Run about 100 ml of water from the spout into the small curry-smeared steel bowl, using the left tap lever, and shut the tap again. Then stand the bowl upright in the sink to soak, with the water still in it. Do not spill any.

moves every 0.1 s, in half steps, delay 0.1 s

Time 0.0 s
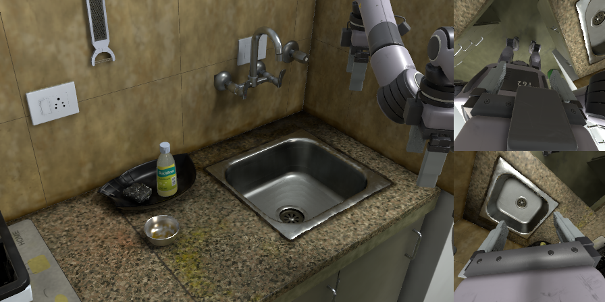C533 R578624524500600500487500401094e586604461 L584621427500600501514500599094e592580356

hold
R500504500 L500504500
R500512500e500512500 L500512500e500512500
R500524500e500526500 L500524500e500526500
R500536500e500536500 L500536500e500538500
R500546500e498542499 L500546500e498542499
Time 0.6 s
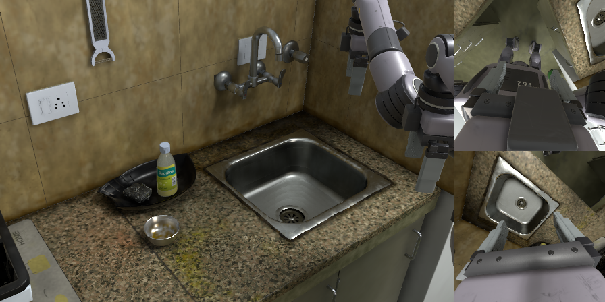C533 R578628524500600500487500401094e586606461 L584625427500600500514500599094e592583356

R500552500e497548497 L500552500e497544497
R500548500e497546497 L500548500e498542499
R500544500e498542499 L500544500e500542500
R500538500e502538501 L500538500e502540501
R500538500e502540501 L500538500e500540500
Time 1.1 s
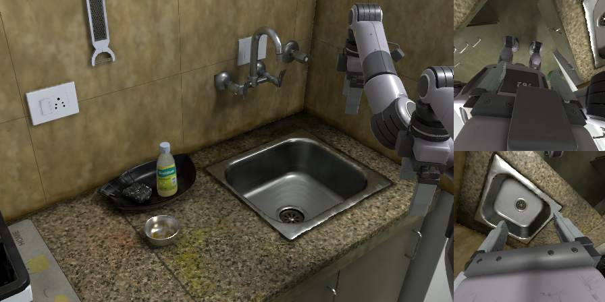C533 R578641524500600500487500401094e585618461 L584638427500600501514500599094e592594356

R500540500e500542500 L500542500e500542500
R500542500e500542500 L500542500e500542500
R500542500e500542500 L500542500e500542500
R500542500e500542500 L500540500e500542500
R500538500e500540500 L500538500e500540500
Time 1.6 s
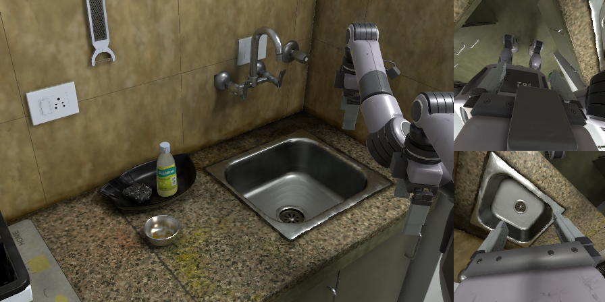C533 R578652524500600500487500401094e585629461 L584649427500600501514500599094e592606356

R500540500e500540500 L500540500e500540500
R500540500e500540500 L500540500e500540500
R500540500e500540500 L500540500e500540500
R500538500e500538500 L500538500e500540500
R500532500e503536503 L500532500e502538501
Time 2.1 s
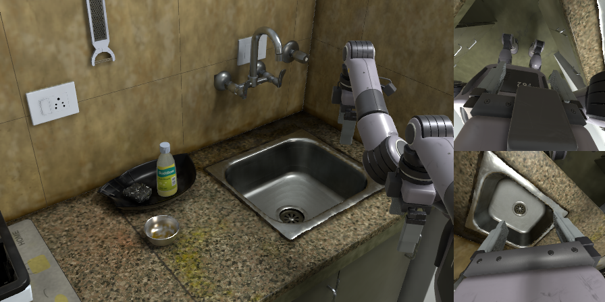C533 R578663524500600500487500401094e585640461 L584660427500600501514500599094e592616356

R500522500e505528504 L500522500e506534502
hold
L500502500
hold
hold
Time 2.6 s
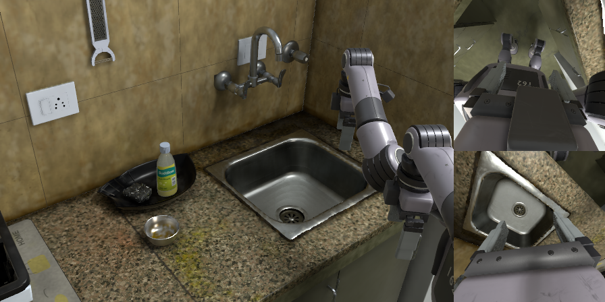C533 R578667524500600500487500401094e586646461 L584663427500600501514500599094e592623356

hold
R478506504503486503497e504494495 L493500496
R451512511508470507492e509486492 L484500491
R422518517512456510500e515480495 L469502484
R402522521514444515487e507488504 L460502476
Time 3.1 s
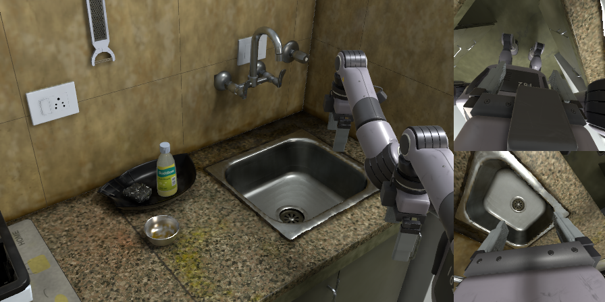C533 R571668526497600504501504400094e587645460 L582663426500600500514500599094e592623355

R395522523515440516500e497500513 L454500468
R395524523515438516482 L455500461
R395524523515438516500 L461500453
R394522522515438516477 L471500448
R396522519515438516500 L482500445
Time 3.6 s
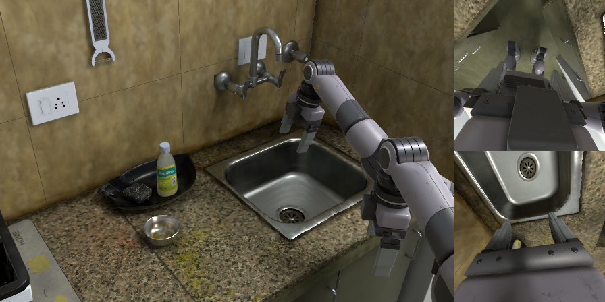C533 R543674532479597510553520418071e586644465 L571663415500600501514499599094e587625348

R398522517517438517495 L489500443
R399522513518438516500 L493500447e506502450
R403522508521440516496 L494500452
R408524502522440517500 L494498458
R412524495524440515495 L495500466
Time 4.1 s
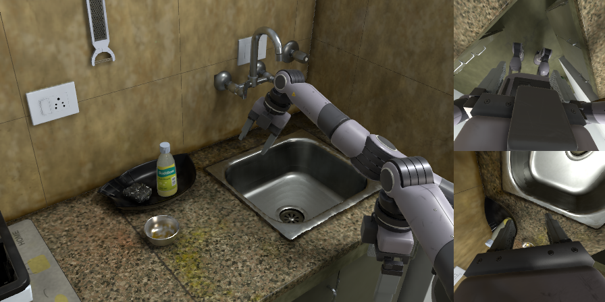C533 R517680535461592508584539463062e583650477 L568664401500600501514500599094e587626334

R415522488527440515500 L497500476
R421522482528442516496 L499500486
R426522473528442516500 L498500493
R431522467531444516496
R435522459532446518500 L500500500
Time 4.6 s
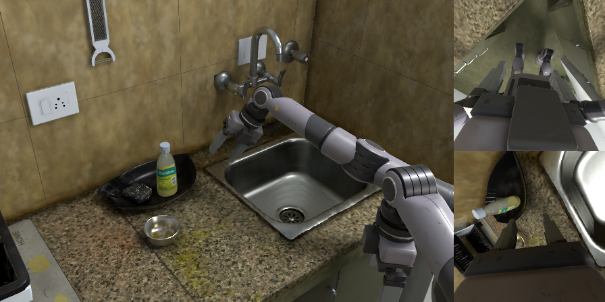C533 R496686529445584504582553522049e581657484 L567663396500600500514500599094e587628329

R441522452535448517496
R447522446537448519500
R452520440537450519497
R455520432540452518500
R462520428541452520497
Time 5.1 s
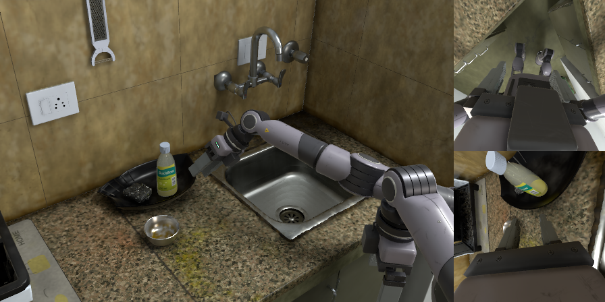C533 R481692515431572500550548572042e578661476 L567663396500600500514500599094e587628329

R465522422541452520500e499502446
R466520423540454521497
R466518420540454521500
R467520419541452520497
R469520420541454520500
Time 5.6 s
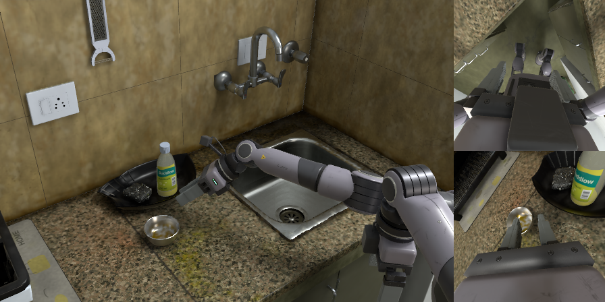C533 R471697493420559491505521598033e577664463 L567663396500600500514500599094e587628329

R469518426537458519500
R476516437531464516500
R481512449525470514497
R486508461518478510500
R490506475512486508500
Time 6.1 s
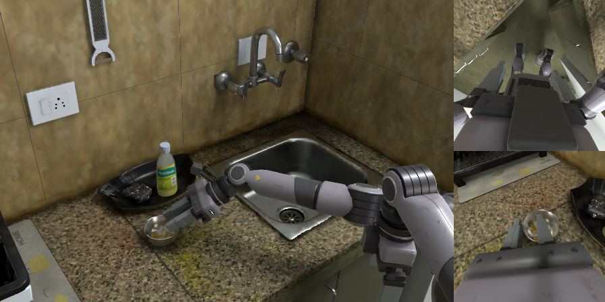C533 R465701477416551480472492596030e576669459 L567663396500600500514500599094e587628329

hold
R500502497
R500500500500498500500
hold
R500500500
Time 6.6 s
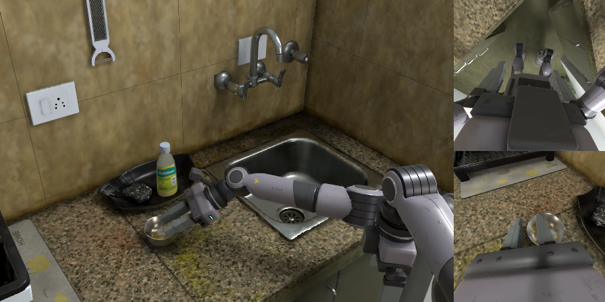C533 R463702474416549477466486593030e576670459 L567663396500600500513500599094e587628329

R500502500
R497520497
R491540495
R484550491
R478546492
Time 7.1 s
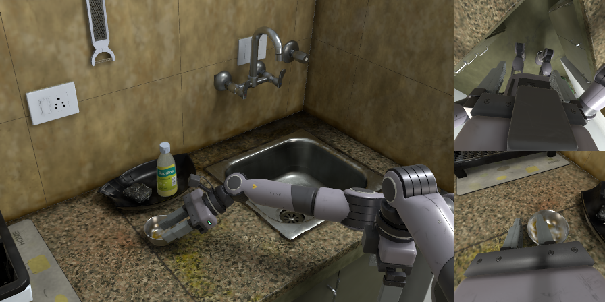C533 R462707473416549477466486593030e576673460 L567663396500600500513500599094e587628329

R477534493
R481522494
R490510496
R496504499
hold
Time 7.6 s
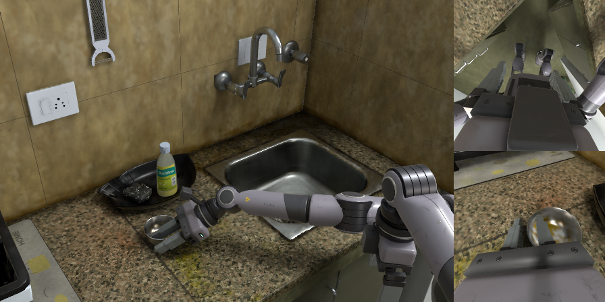C533 R458714471416549477466486593030e574682467 L567663396500600500514500599094e587628329

R500500500500500500496
hold
R500498500
hold
R500500500500500500496
R500500500
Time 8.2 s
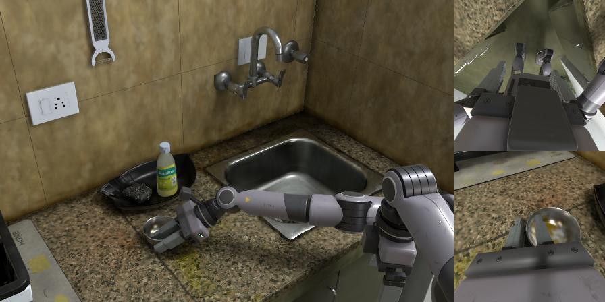C533 R458714471416549477466486593026e574682467 L567663396500600500513500599094e587628329

R500500500500500500496
hold
R500500500500500500496
hold
R500502500500500500496
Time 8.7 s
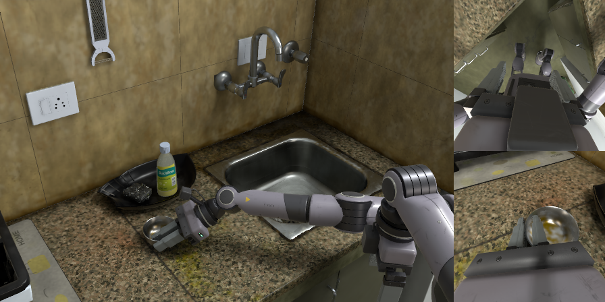C533 R458714471416549477466486593016e574682467 L567663396500600500513500599094e587628329

hold
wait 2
R500484500
R500466503
R508442512500500500506
R519436530
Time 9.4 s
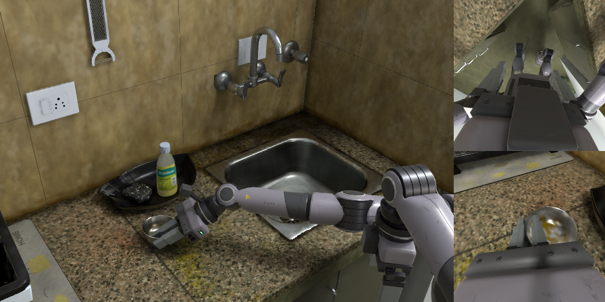C533 R458711471416549477466486593015e574680467 L567664396500600500514500599094e587628329

R536446553500500500506
R552464574
R558476582
R560480584501502498500e512454505
R563484586501504498500
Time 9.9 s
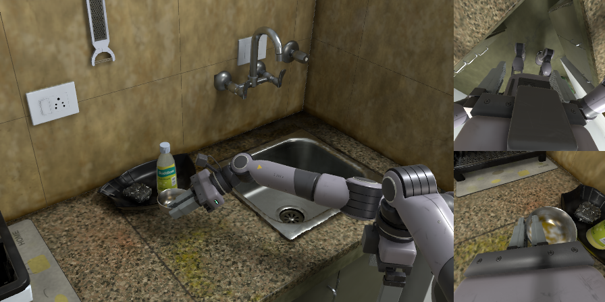C533 R468698486416549477466486593014e576667463 L567663396500600500513500599094e587628329

R564488582500506500500
R568494580500508500500
R569498579501510498500
R563500571501512498500
R558504561500512500500
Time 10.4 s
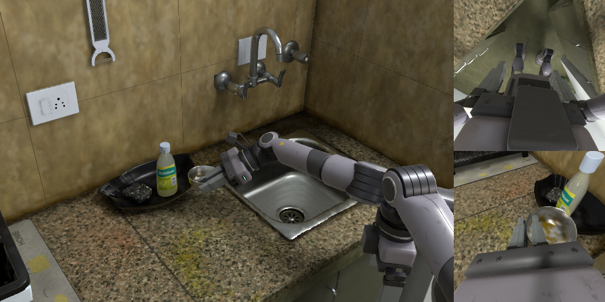C533 R486696509415549483472486595014e579658465 L567663396500600500513500599094e587628329

R544504546500508500500
R532502536500506500500
R517500517
R508500507
hold
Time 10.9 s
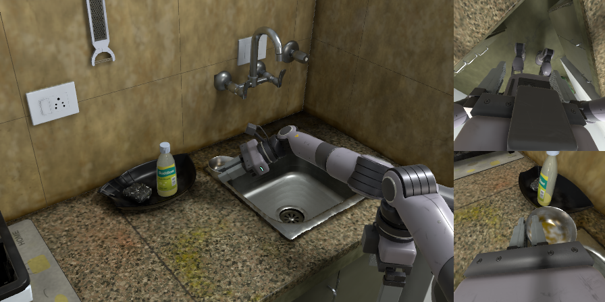C533 R496696520414549489479486597014e580655466 L567663396500600500513500599094e587628329

hold
R516508522500504500500e502494510
R534516543500508500500e503492518
R551524563500512500500
R559530570501514498500
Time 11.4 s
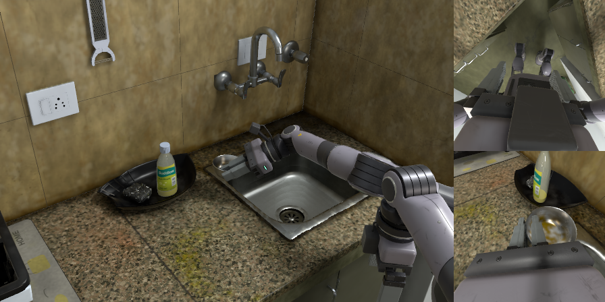C533 R500698525413549491482486597014e581654468 L567663396500600500514500599094e587628329

R562532575501514498500
R562530575500514500500
R562534572500514500500
R562542569501516498500e500510545
R558554564500514497500
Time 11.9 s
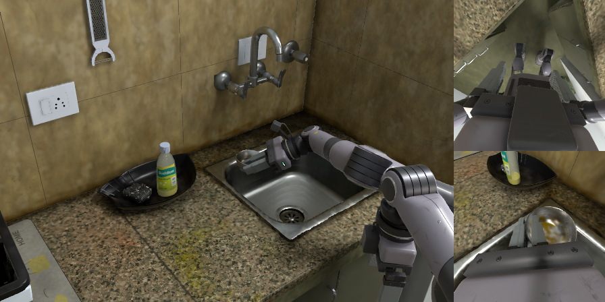C533 R516706545413549503495486599014e580656477 L567663396500600500513500599094e587628329

R555562558501512496500
R550572552501512496500
R546576545501510496500
R543582540501508496500e497544540
R537586537504508495500e498548538
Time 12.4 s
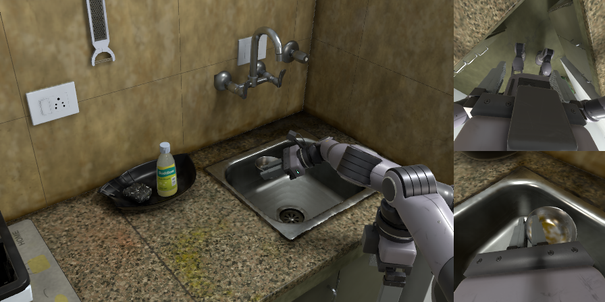C533 R530723560415552513506485599014e579664488 L567663396500600500514500599094e587628329

R523584531503506497500e500552534
R510580522501504498500e501552530
R500566516
R496554510
R496536507
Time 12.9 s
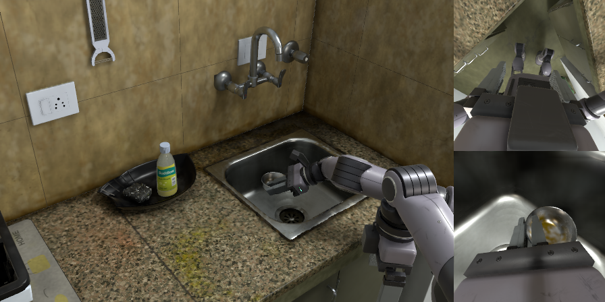C533 R535745568417553517510484598014e580677498 L567663396500600500514500599094e587628329

R497522503500500500516
R499510502
hold
hold
hold
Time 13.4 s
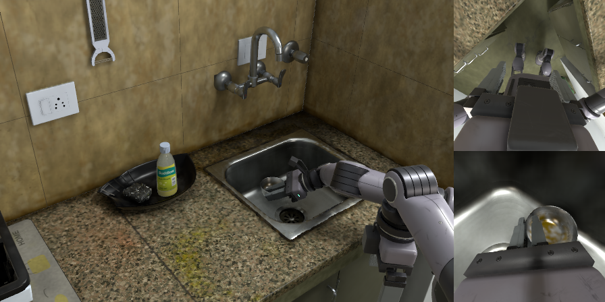C533 R535750568417553517510483598014e580682499 L567663396500600500513500599094e587628329

hold
hold
R500500500
hold
hold
R513488498
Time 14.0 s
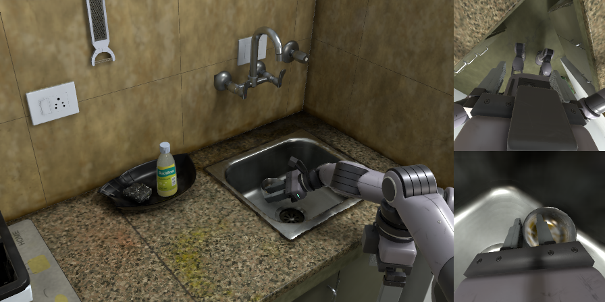C533 R534751569417553517510484598030e580682499 L567663396500600500513500599094e587628329

R524472494
R528446492500504503500
R522426496500510506504e500442479
R504412501501516508500e501434469
R485402505501522511507e503434463
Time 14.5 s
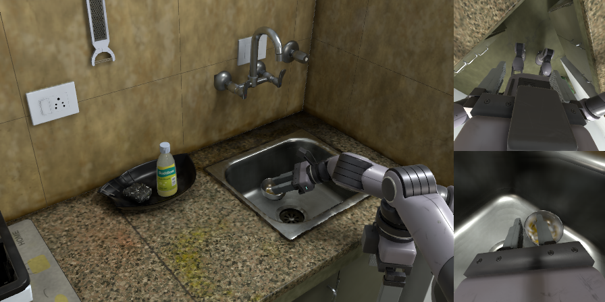C533 R540738568417551522515484597030e579674496 L567664396500600500513500599094e587628329

R474398509501524514500e504438459
R474398509500524516509e507444456
R475400507501524514500e508448454
R475400507501524514511e511452454
R475400507501526514500e514454454
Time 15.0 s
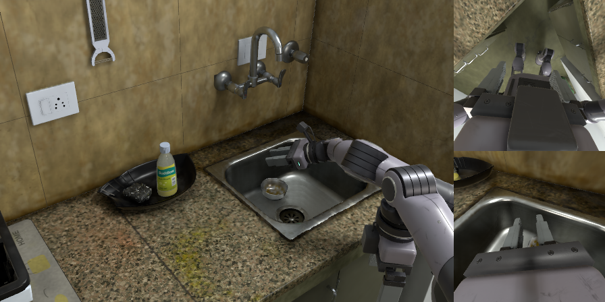C533 R534711570418540540538487592040e581657485 L567663396500600500514500599094e587628329

R475398507501526514500e514458454
R476396506501526514500e515462455
R478400504501526511500e518464460
R476402503501526511500e520466465
R475400502502526513500e522468471
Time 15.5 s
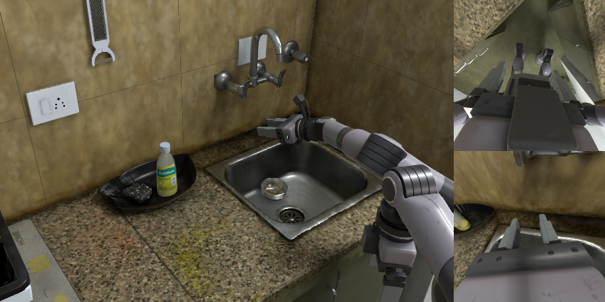C533 R528683571425530559560492579041e585646473 L567664396500600500513500599094e587628329

R477404502502524513500e524466481
R480410501502524510500e528462492
R483422501501522508500e531462503
R486438501502516507500e532466515
R490458502500512506500e527472518
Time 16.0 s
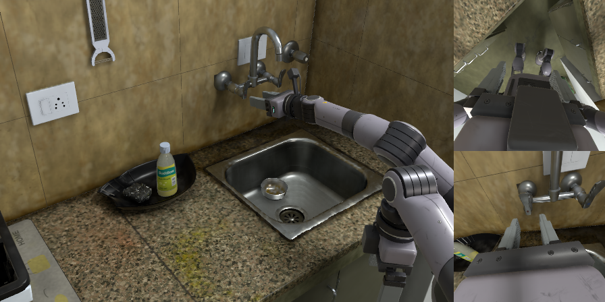C533 R523661571436523574575498566041e592636469 L567663396500600500514500599094e587628329

R493472502500508503500
R497486500
R498496499
R500500500
hold
R497500503
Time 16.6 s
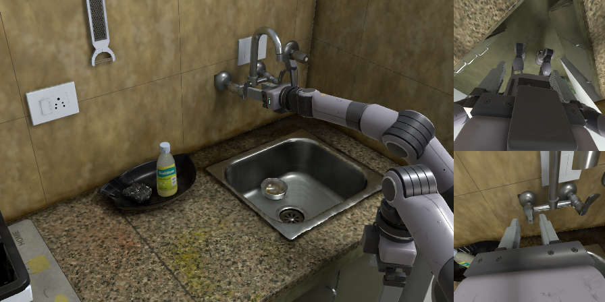C533 R521654572440521578579500561041e597632473 L567663396500600500514500599094e587628329

R488504514
R475510526
R467512535
R466510536
R471506530
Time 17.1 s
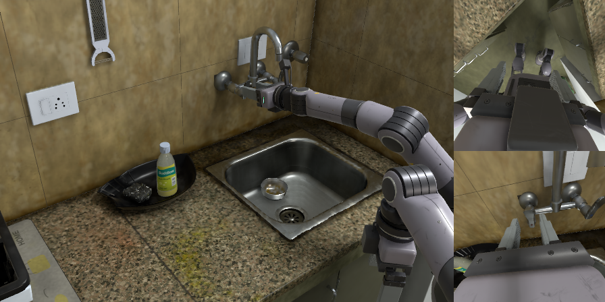C533 R517655577441521578579500561041e596633481 L567663396500600500513500599094e587628329

R478506523
R490502512
hold
hold
R498500499500500500460
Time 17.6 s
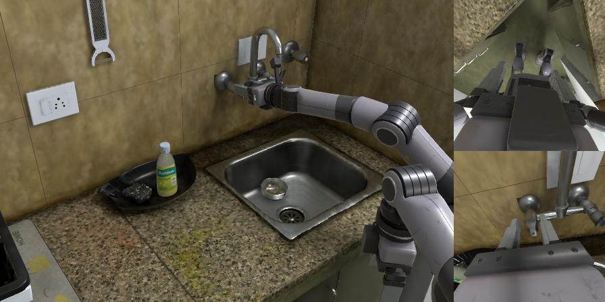C533 R512656582441521578579500561041e597636490 L567663396500600500514500599094e587628329

hold
R500500500
hold
hold
hold
R495500496501498498500
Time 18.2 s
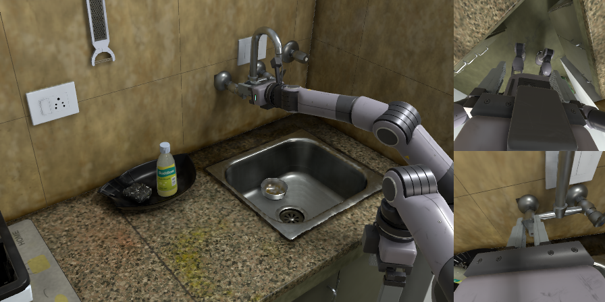C533 R513656582441521578580499560020e597636490 L567663396500600500514500599094e587628329

R492500493508498491500
R491500492516498479500
R488500490519498475500e491508495
R486502488521498473500e486510488
R486502488521498473500e483512486
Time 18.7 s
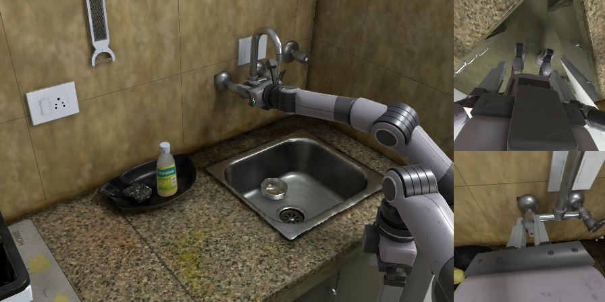C533 R512657582444521580579486559020e596637490 L567663396500600500513500599094e587628329

R486502488521498473500e482514484
R486502488521496473500e482516484
R486504488519496475500e483514486
R488502490513498482500e489508491
Re494504495
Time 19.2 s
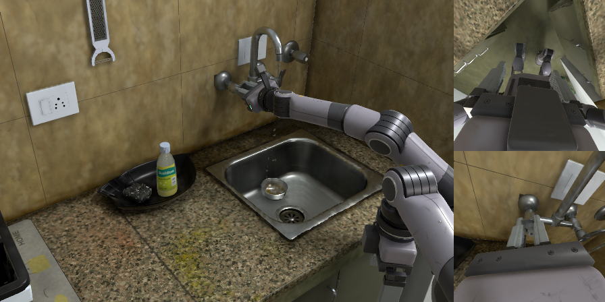C533 R511657581449518584572457554020e592640487 L567663396500600500514500599094e587628329

hold
hold
hold
hold
hold
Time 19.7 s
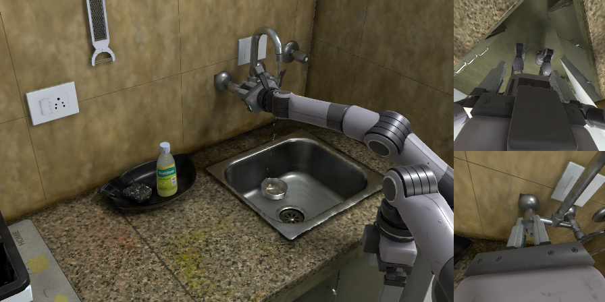C533 R511657581449519584572455553020e592640486 L567663396500600500513500599094e587628329

hold
hold
hold
hold
hold
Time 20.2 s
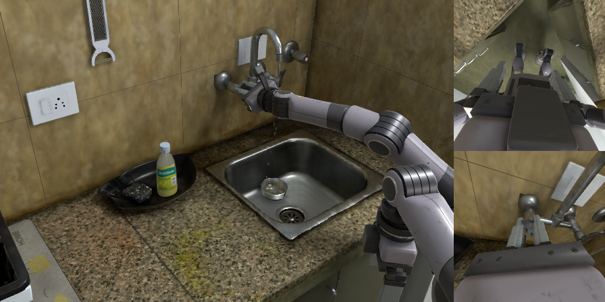C533 R511657581449519584572455553020e592640486 L567663396500600500513500599094e587628329

hold
hold
hold
hold
hold
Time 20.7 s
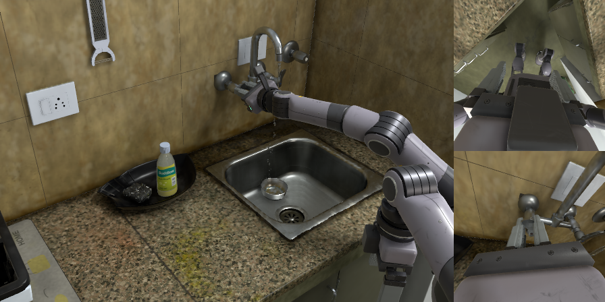C533 R511657581449519584572455553020e592640486 L567663396500600500513500599094e587628329

hold
hold
hold
hold
hold
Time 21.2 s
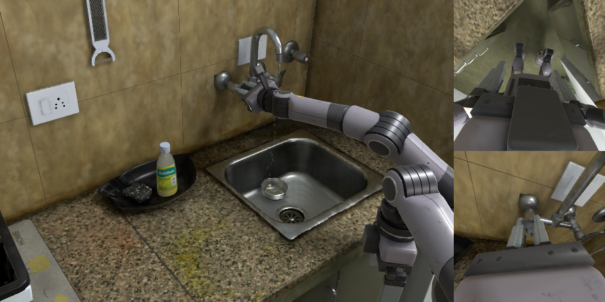C533 R511657581449519584572455553020e592640486 L567663396500600500513500599094e587628329

hold
hold
hold
hold
hold
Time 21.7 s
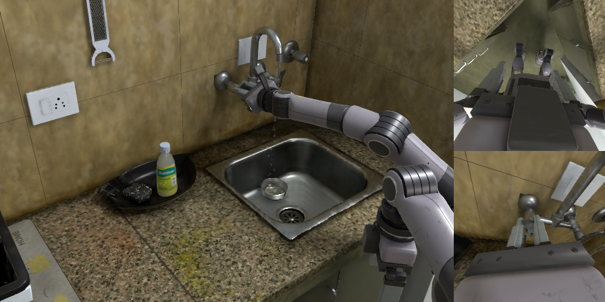C533 R511657581449519584572455553020e592640486 L567663396500600500514500599094e587628329

hold
hold
hold
hold
hold
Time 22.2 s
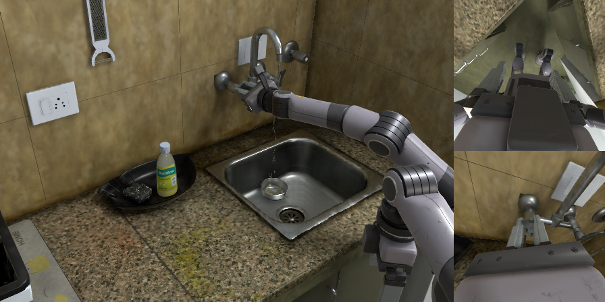C533 R511657581449519584572455553020e592640486 L567663396500600500514500599094e587628329

hold
hold
hold
hold
hold
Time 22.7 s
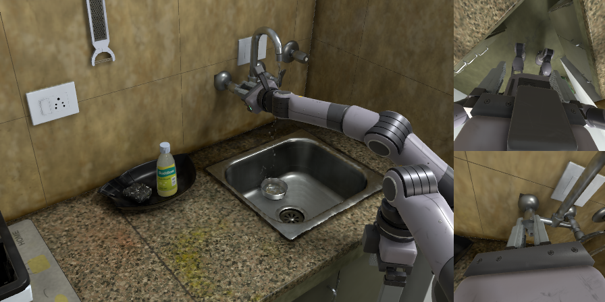C533 R511657581449519584572455553020e592640486 L567663396500600500514500599094e587628329

hold
hold
hold
hold
hold
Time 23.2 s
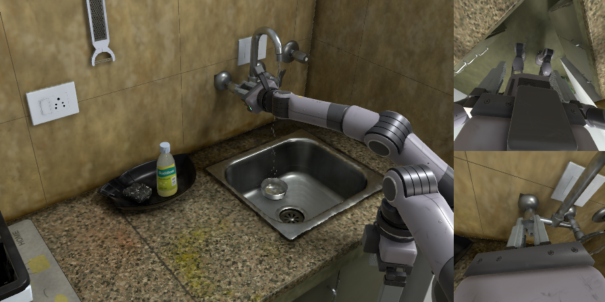C533 R511657581449519584572455553020e592640486 L567663396500600500513500599094e587628329

hold
hold
hold
hold
hold
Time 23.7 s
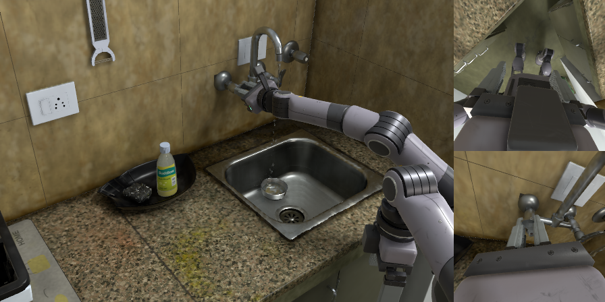C533 R511657581449519584572455553020e592640486 L567663396500600500514500599094e587628329

hold
hold
R491500492499498502500
R494500495492498512500
R495498496483498522500
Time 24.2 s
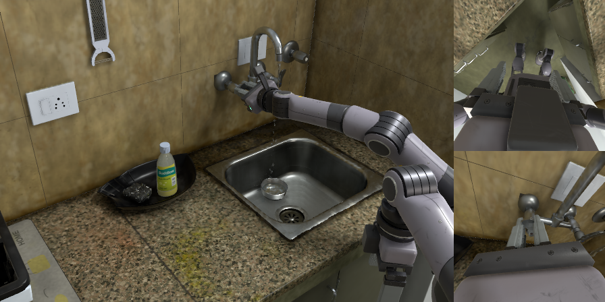C533 R511657581449519584572455553020e592640486 L567663396500600500514500599094e587628329

R500496500478498529500
R502494501475498532500
R503496503477498533500
R505496504477500533500
R506498502475500532500
